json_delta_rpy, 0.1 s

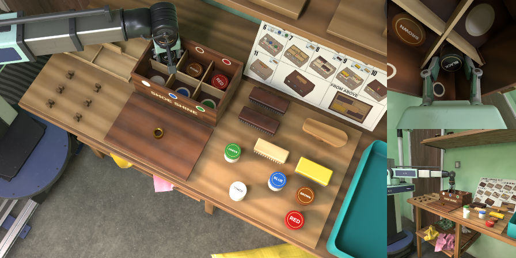R 575 398 61, -9 11 -99, -76 -66 0, 50. Base. Camera 988 -167 1236, -18 31 -93, 89 46 -2

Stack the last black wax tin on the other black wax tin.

{"arm": {"grip": 0.68}}
